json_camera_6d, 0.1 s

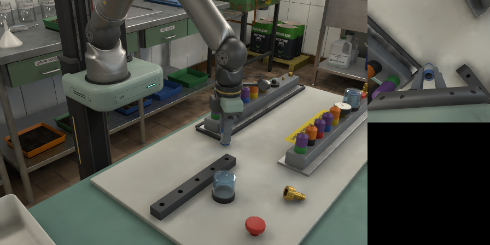R 112 32 977, -1 88 48, 17 48 -86, 23. Camera 542, 0 -88 -48
{"arm": {"position": [0.112, 0.032, 0.977], "rotation": [0.985, -0.076, 0.153, 0.171, 0.476, -0.863], "gripper": 0.023}}

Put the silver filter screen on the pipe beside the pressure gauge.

{"arm": {"position": [0.116, 0.005, 0.969], "rotation": [0.985, -0.077, 0.153, 0.171, 0.476, -0.863], "gripper": 0.021}}
